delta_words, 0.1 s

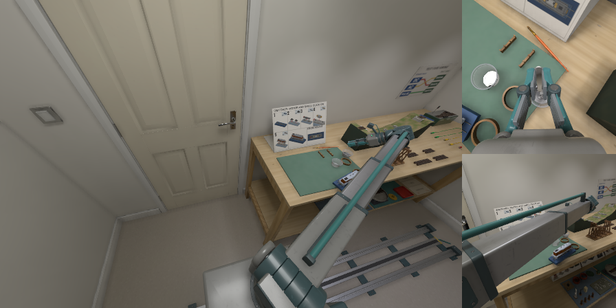R 772 643 756, -60 67 43, 58 0 81, 8. Base. Camera 756, 0 70 72, 100 0 0

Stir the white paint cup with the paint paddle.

R right 16 near 7 tipaway 0 close 8 B500500500
